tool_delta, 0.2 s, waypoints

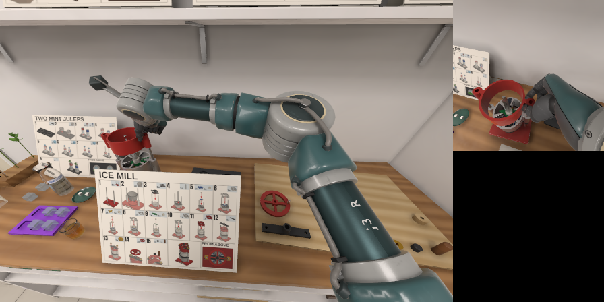R -290 274 443, -52 86 5, 12 2 99, 0, tips 14 36 123, 16 57 125, 6 45 63, -10 43 56, -22 42 51. Base. Head 3 37. Camera 570, 0 61 79, 100 0 0

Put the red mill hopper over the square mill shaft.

R486501522499501500500t507531485i506469483m500500500r499500500l501499500 B500500500 E500500
